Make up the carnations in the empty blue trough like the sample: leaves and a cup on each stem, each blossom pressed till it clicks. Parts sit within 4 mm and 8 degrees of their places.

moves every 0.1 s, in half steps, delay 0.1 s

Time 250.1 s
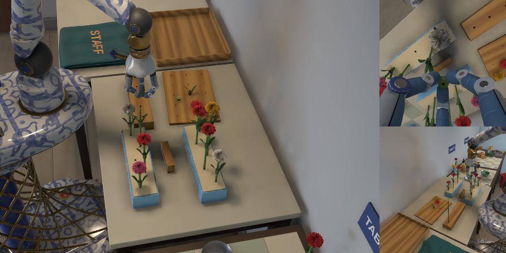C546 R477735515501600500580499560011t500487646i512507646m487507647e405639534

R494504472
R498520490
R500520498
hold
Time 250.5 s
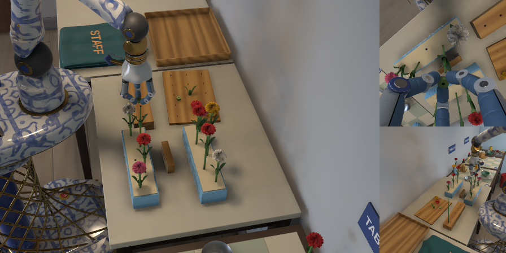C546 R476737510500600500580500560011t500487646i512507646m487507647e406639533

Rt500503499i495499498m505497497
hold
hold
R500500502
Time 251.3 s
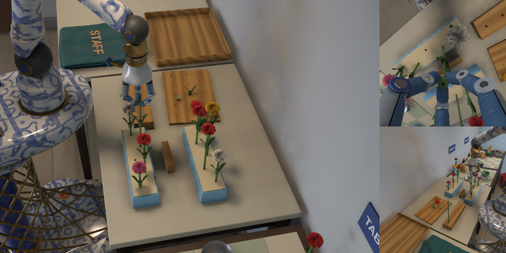C546 R476738510500600500580500560011t500487647i512508646m487507646e407639533

R502510502i496497498m505498498
R504508500
R504506500
R504506500
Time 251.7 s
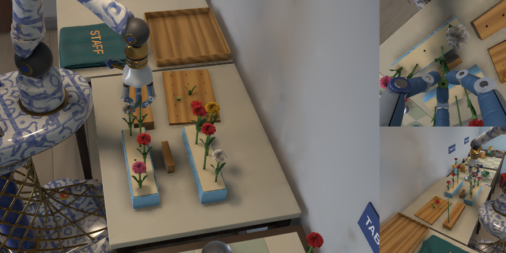C546 R477741511500600500580500560011t500487647i512507646m487507646e408639532

R500508500
R498510500
R498510498
R498510498
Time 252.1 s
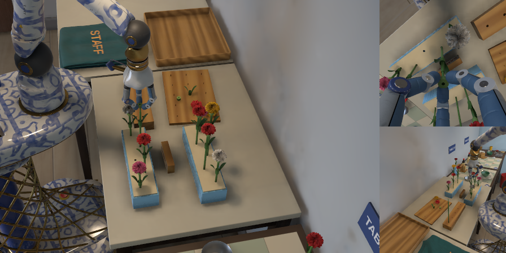C546 R477743511500600500580500560011t500487647i512507646m487507646e409640532

R496512498
R496512498
R496510498
R498510498
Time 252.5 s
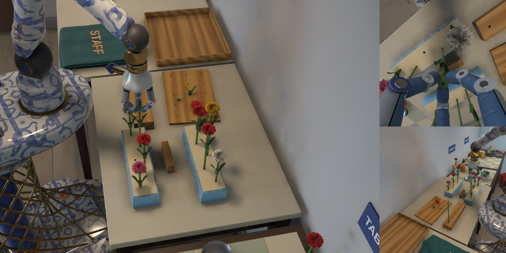C546 R476745510500600500580500560011t500487647i512507646m487507646e410640532

R498510498500500498500
hold
hold
hold
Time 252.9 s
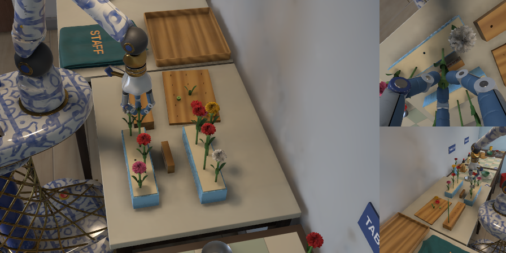C546 R476747510501600500580499560011t500487647i512507646m487507646e410640532

R500502500t500502499i497499499m504498499
Rt500501500i499500500m501499500
Rt500499500i501500500m499500500
Rt500498500i501501500m499501500
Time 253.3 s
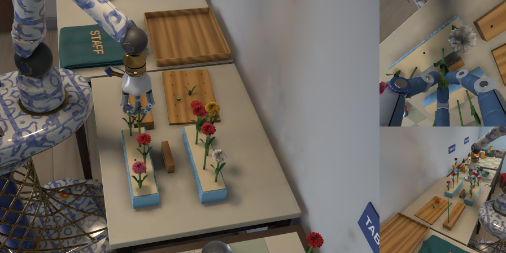C546 R476747510501600500580499560013t500487647i512507647m487508647e410640532

R500502500t500498500i502501500m498501500
Rt500497500i502501500m498501500
Rt500496500i503502500m497502500
Rt500496500m498501500
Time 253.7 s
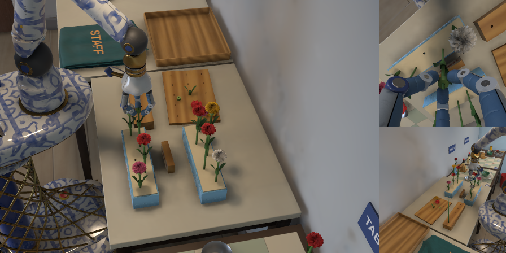C546 R476747510501600500580499560017t500484647i514508647m485509647e410640532

Ri502501500
hold
hold
R500496500
R500482500
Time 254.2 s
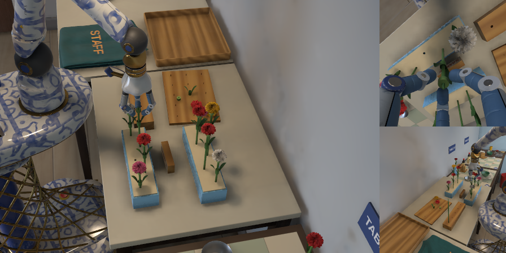C546 R476747510501600500580499560022t500481647i516509647m484509647e410640532

R500466502t500501499i499499499m502499499
R498456512t500501500i499500500m501500500
R496454526500498500500
R494460550500496502500
